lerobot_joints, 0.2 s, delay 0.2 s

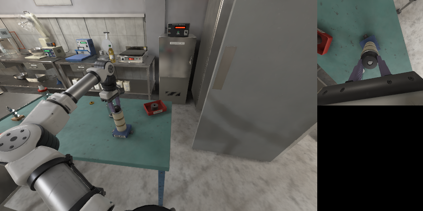R joints -57 102 81 80 79 101 93, 795 152 205, 0 -1 -100, -88 48 0, 39. Torso joints 643. Base. Camera 256 -13 599, 79 -12 -60, -14 -99 0
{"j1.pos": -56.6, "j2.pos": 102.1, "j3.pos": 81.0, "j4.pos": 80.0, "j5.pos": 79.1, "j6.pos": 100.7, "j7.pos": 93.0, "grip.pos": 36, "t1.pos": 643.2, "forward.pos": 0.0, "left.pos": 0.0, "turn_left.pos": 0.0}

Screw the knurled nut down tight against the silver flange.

{"j1.pos": -56.7, "j2.pos": 101.6, "j3.pos": 80.3, "j4.pos": 80.4, "j5.pos": 79.6, "j6.pos": 101.2, "j7.pos": 105.5, "grip.pos": 25, "t1.pos": 643.1, "forward.pos": 0.1, "left.pos": 0.0, "turn_left.pos": 0.0}
